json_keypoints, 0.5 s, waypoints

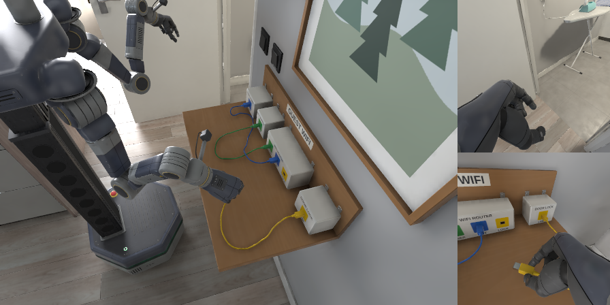R 410 -456 71, 37 29 -88, 62 -79 0, 5, tips 15 31 124, 16 58 125, 7 44 64, -10 41 57, -21 40 52. L 497 378 152, 40 -23 -88, -50 -87 0, 20, tips 14 -22 124, 15 -71 125, 7 -43 74, -10 -40 66, -22 -39 59. Base. Camera 208 -852 766, 27 58 -77, 91 -42 0
{"right": {"points": [365.5, -491.3, 177.3, 402.2, -446.7, 71.4, 417.4, -466.0, 71.3], "thumb": [15.2, 31.4, 124.1], "index": [15.8, 57.9, 125.4], "middle": [6.9, 43.9, 63.8], "ring": [-9.6, 41.2, 57.0], "little": [-21.4, 40.3, 51.9]}, "left": {"points": [448.7, 406.1, 258.0, 487.1, 360.5, 151.9, 507.3, 395.3, 151.9], "thumb": [14.5, -22.0, 123.9], "index": [15.1, -71.3, 125.3], "middle": [6.7, -43.2, 73.9], "ring": [-9.9, -40.0, 65.9], "little": [-21.6, -39.4, 59.5]}, "base": [0.0, 0.0, 0.000]}

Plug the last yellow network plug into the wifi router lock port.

{"right": {"points": [411.3, -474.6, 176.5, 462.1, -447.8, 70.7, 468.2, -466.8, 70.7], "thumb": [16.3, 40.4, 121.6], "index": [16.9, 50.1, 123.0], "middle": [6.9, 44.3, 62.6], "ring": [-10.2, 42.8, 55.4], "little": [-21.0, 40.3, 51.9]}, "left": {"points": [448.5, 405.7, 258.0, 487.1, 360.6, 151.9, 507.1, 395.0, 152.0], "thumb": [14.1, -22.3, 123.9], "index": [15.1, -71.4, 125.3], "middle": [6.6, -43.3, 74.1], "ring": [-10.0, -39.9, 65.8], "little": [-21.5, -39.4, 59.3]}, "base": [0.2, -0.1, 0.001]}
